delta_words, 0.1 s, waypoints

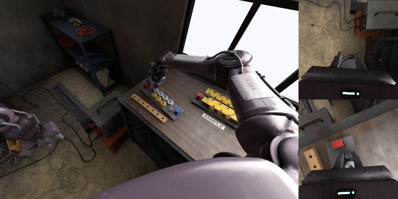R 26 608 584, -17 94 29, 86 0 50, 28. L -434 551 191, -12 98 14, 75 0 66, 42. Base. Camera 661, 0 79 61, 100 0 0

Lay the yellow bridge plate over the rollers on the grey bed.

R up 29 tipaway 0 L near 1 tipaway 0 B500500500
